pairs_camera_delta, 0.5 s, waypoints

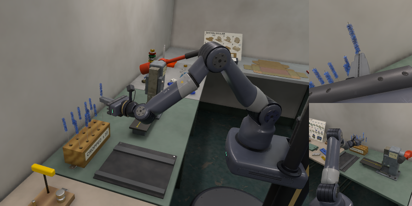R -226 -15 983, -84 -26 47, 54 -36 76, 1. Base. Camera 660, 6 -89 -46

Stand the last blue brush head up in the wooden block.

position x=-2 y=+25 z=+13 grip=-1 | base forward=+0 left=+0 turn_left=+0.0
